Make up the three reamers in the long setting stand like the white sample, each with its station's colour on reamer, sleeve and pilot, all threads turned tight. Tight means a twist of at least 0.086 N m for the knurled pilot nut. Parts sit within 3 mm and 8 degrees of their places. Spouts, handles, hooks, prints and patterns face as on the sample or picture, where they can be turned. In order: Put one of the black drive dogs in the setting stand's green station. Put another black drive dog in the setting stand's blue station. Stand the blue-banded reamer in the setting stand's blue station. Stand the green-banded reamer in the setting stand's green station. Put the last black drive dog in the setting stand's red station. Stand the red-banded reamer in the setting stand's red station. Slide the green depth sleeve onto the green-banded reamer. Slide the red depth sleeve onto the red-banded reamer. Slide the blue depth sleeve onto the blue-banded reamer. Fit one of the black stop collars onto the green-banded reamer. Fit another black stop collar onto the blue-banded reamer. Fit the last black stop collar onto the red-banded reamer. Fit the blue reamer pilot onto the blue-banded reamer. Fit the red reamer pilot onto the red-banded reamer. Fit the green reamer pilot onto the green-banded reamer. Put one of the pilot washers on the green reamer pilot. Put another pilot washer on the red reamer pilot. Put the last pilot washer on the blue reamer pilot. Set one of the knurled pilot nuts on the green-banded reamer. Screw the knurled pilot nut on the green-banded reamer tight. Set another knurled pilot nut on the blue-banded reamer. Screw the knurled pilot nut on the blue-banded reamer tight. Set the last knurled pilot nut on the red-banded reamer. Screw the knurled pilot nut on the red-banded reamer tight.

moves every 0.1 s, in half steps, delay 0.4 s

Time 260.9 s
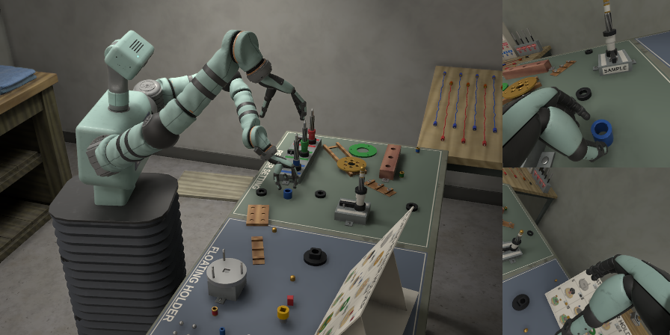C529 R514645577500600500600500491080t513490603i518589604m503590605e437651571 L521755669505587451401500489020t513484604i513438605m505464562e471688752

hold
Lt500497500i500502500
Lt500495500i500504500
Lt500495500i500504500
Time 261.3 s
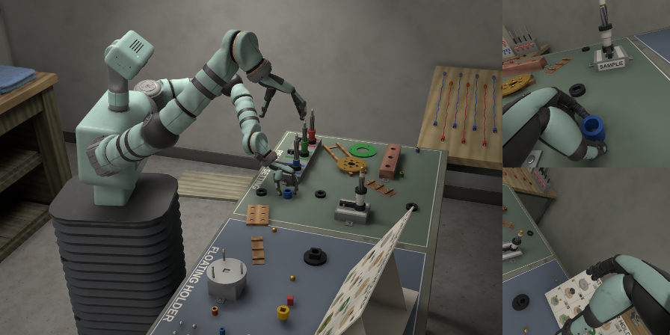C529 R513645577500600500600500491080t513490603i518589604m503590605e437651571 L521758667506587451401500489024t512486604i513436605m505464562e471690751

Lt500495500i500504500
Lt500496500i500504500
Lt500496500i500504500
Lt500499500i500501500
Lt500495499i500504499m500500499
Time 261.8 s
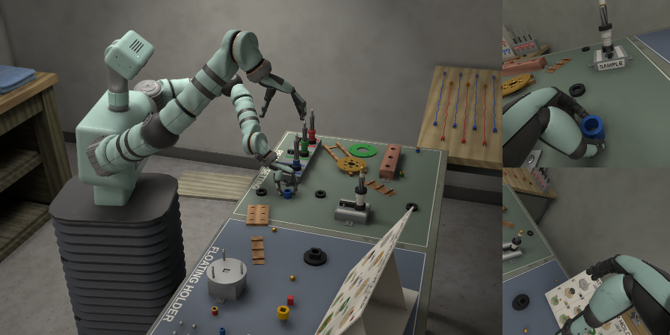C529 R513645577500600500600500491080t513490603i518589604m503590605e437651571 L521758667506587451401500489018t513482604i513439605m505464562e471690751

Lt501491498i501509498m500500497
Lt501490498i501510498
Lt501489498i501511498m500500497
Lm500500497
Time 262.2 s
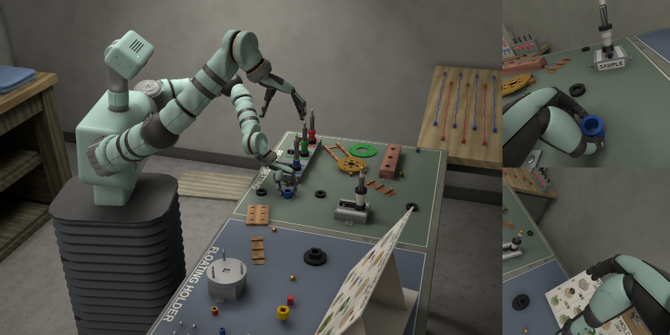C529 R513645577500600500600500491080t513490603i518589604m503590605e437651571 L521758668506587451401500488015t513480605i513440605m505464562e471690751

Lt501489497
Lm500500497
hold
L498496501
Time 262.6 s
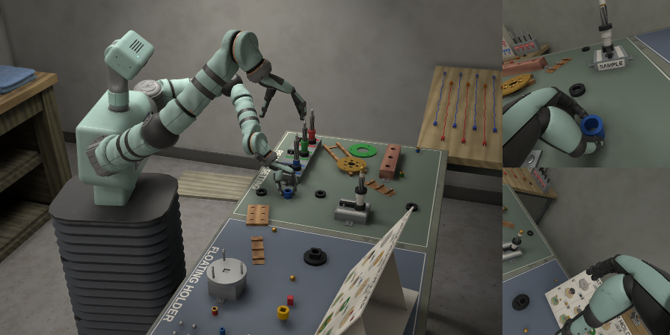C529 R513645577500600500600500491080t513490603i518589604m503590605e437651571 L521758668506587451401500488014t513479605i513442605m505463558e471690751

L498484501m500500498
L499468502e499474498
L499444502e496456501
L496424501i502511497m500499498e493446504
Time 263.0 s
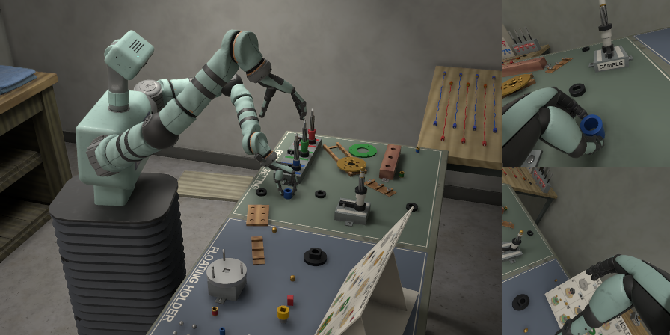C529 R513645577500600500600500491080t513490603i518589604m503590605e437651571 L521758667506587451401500488013t513478604i513441605m505463556e471690751

L496414501
L496412501
L498412501
L498412501
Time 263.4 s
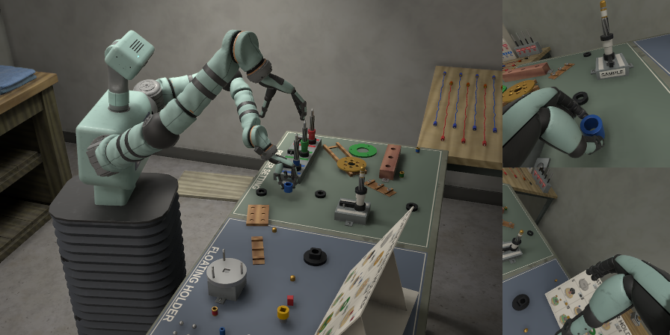C529 R514645577500600500600500491080t513490603i518589604m503590605e437650571 L521747668506587450401500488013t513478604i513441605m505463554e470681751

L498412501e484448500
L499414502e483450498
L502414514500496500500e479452506
L504416532500490500500e477460514
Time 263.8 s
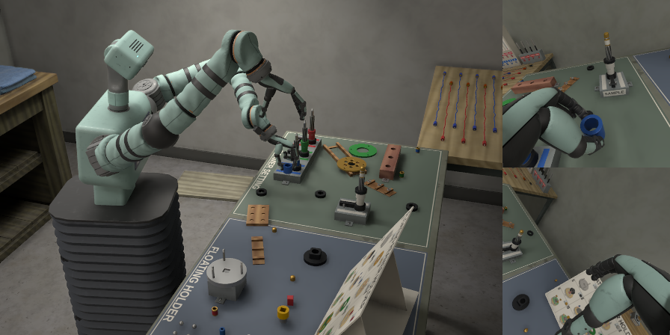C529 R514645577500600500600500491080t513490603i518589604m503590605e437650571 L521728667506587451401500488014t513478604i513442605m505462553e467670753

L511434557500480500500
L517454582500472500500
L521476596500470500500
L522492598500468500500
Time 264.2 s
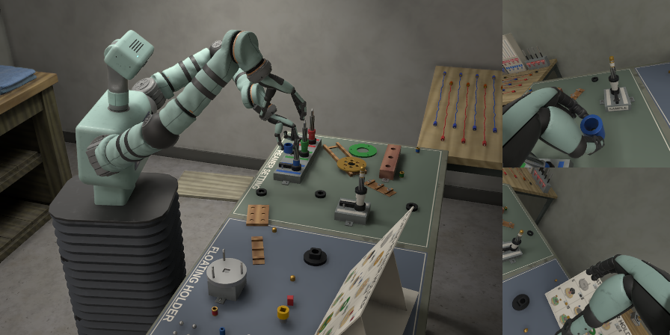C529 R513645577500600500600500491080t513490603i518589604m503590605e437650571 L522712670507587451401500486014t513478604i513442605m505462553e464661754

L520498592500468500500
L517502580500472500500
L512522555502480499500
L506538530502490499500e505512503
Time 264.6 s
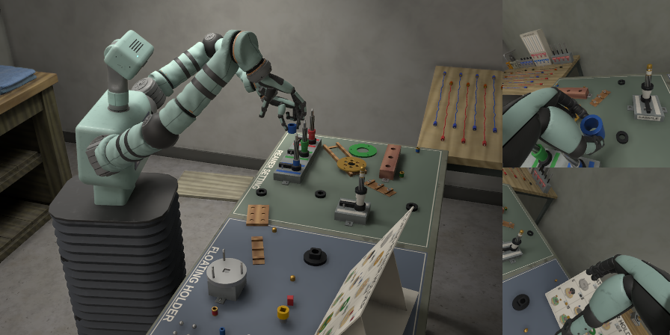C529 R513645578500600500600500491080t513490603i518589604m503590605e437650571 L527704690518586453407500463014t513478604i513442605m505462553e456656765

L501528510
L499508502
hold
hold
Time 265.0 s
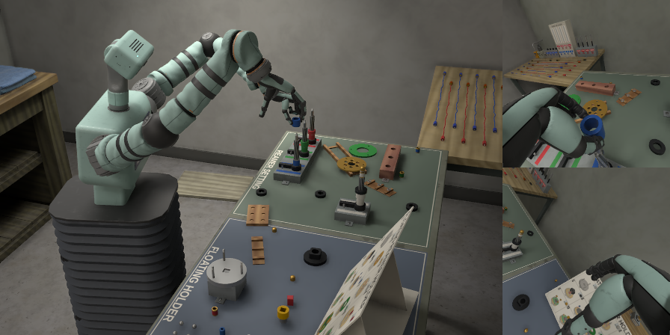C529 R513645578500600500600500491080t513490603i518589604m503590605e437650571 L530709703525587457414500450014t513478604i513442605m505462553e454658769

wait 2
L498504501
L499510498
L499512498
L498512501
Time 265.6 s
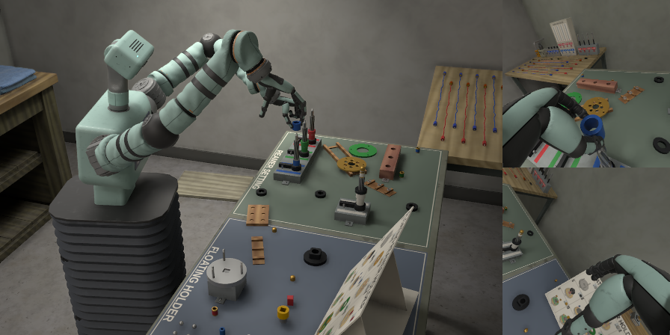C529 R513645577500600500600500491080t513490603i518589604m503590605e437650571 L530711703525587457414500450014t513478604i513442605m505462553e454658769

L496516501
L496520501
L496522501
L498522501
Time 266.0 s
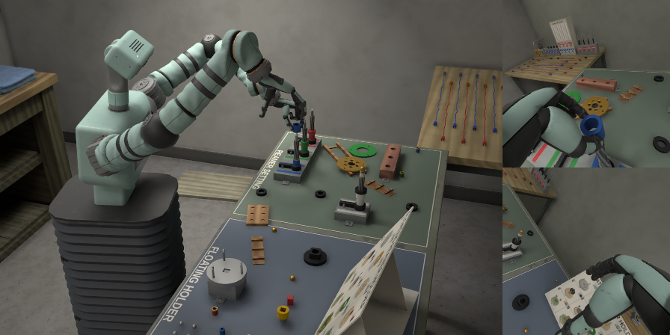C529 R514645577500600500600500491080t513490603i518589604m503590605e437650571 L530713703525587457414500450014t513478604i513442605m505462553e455660769

L498522501
L498522501
L496524501
L496526501
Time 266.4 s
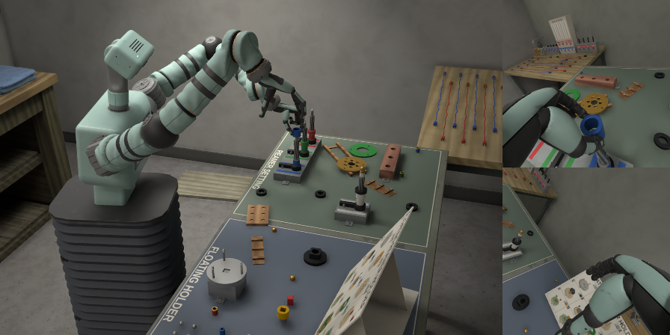C529 R513645577500600500600500491080t513490603i518589604m503590605e437650571 L530718703525587457414500450014t513478604i513442605m505462553e456662769

L498536501
L498548501e516524490
L498550501e516526490
L498548501e514526492
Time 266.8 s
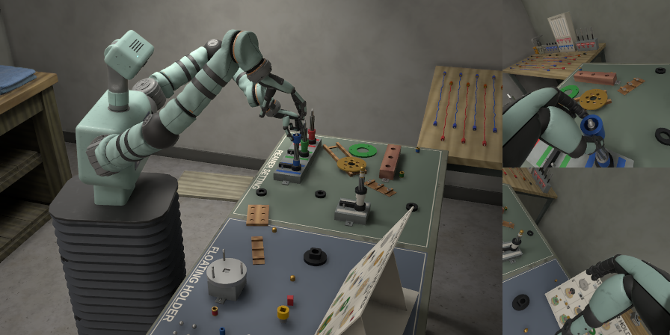C529 R514645577500600500600500491080t513490603i518589604m503590605e437650571 L530724703525587457414500450014t513478604i513442605m505462553e457664769

L498538501
L496524501
hold
L498500501
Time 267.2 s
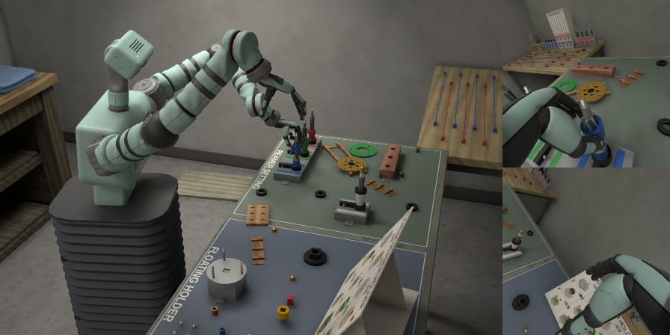C529 R514645577500600500600500491080t513490603i518589604m503590605e437651571 L530735703525587457414500450014t513478604i513442605m505462553e461670768

hold
hold
Lt501492498i500508498
Lt500497500i500503500
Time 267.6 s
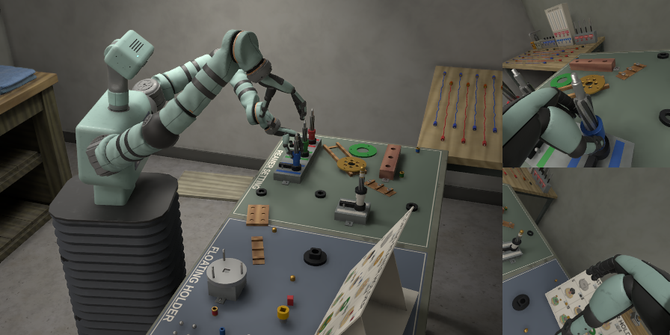C529 R513645578500600500600500491080t513490603i518589604m503590605e437650571 L530740703525587457414500450014t513478604i513442605m505462553e461672767

Lt500501500i500499500
Lt500501500i501499500
Lt500502500i500498500
Lt500502500i500498500
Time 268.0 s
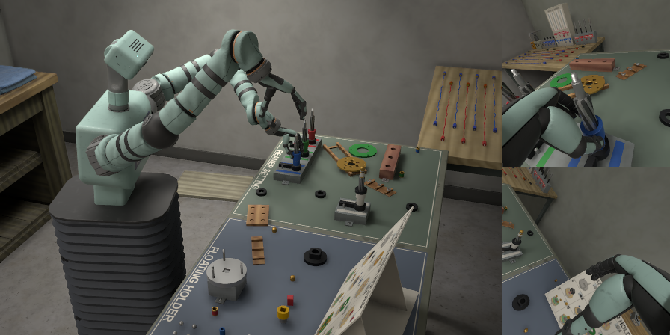C529 R513645577500600500600500491080t513490603i518589604m503590605e437650571 L530740703525587457414500450014t513479604i513442605m505462553e461673767

Lt500507500i500494500m500500501
Lt500509500i500492500m500501505
Li500494500m500502506
Lm500501506
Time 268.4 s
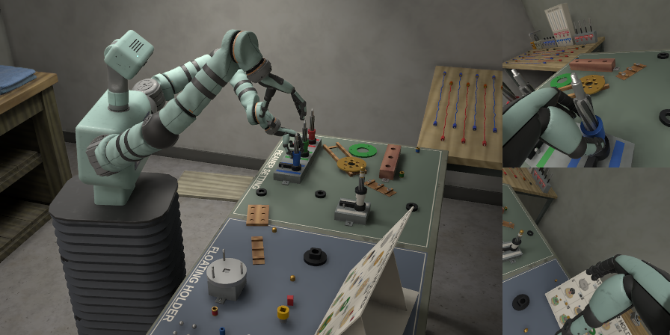C529 R513645577500600500600500491080t513490603i518589604m503590605e437650571 L530740703525587457414500450017t512481604i513439605m505462553e461673767

Lm500500505
Lm500499504
L496494501
L498482501
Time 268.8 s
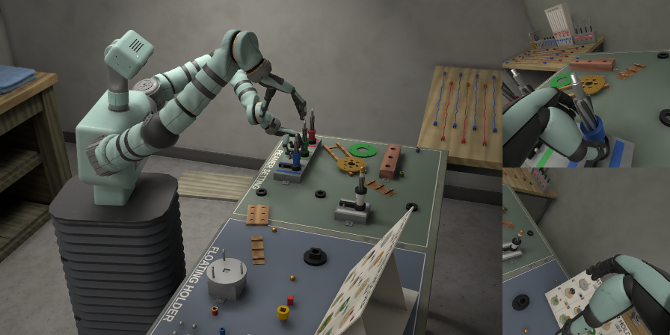C529 R513645577500600500600500491080t513490603i518589604m503590605e437650571 L530740703525587457414500450028t512489605i513432605m505464557e461673767

L498466501
L498442501
L496420501
L496410501
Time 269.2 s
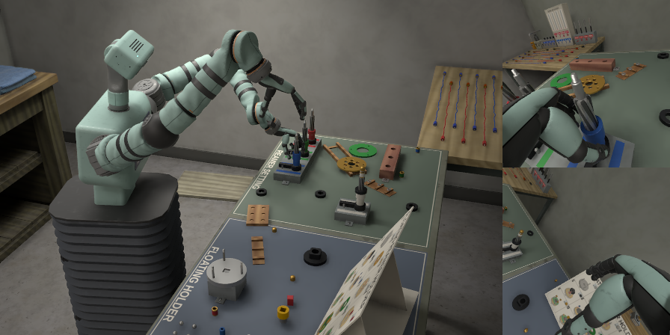C529 R514645577500600500600500491080t513490603i518589604m503590605e437650571 L530740703525587457414500450030t512490604i513432605m505463562e461672767

L498412499t501502500i500497500e482456496
L501424496t501504500i500495500
L507440486t500504500
L519462462
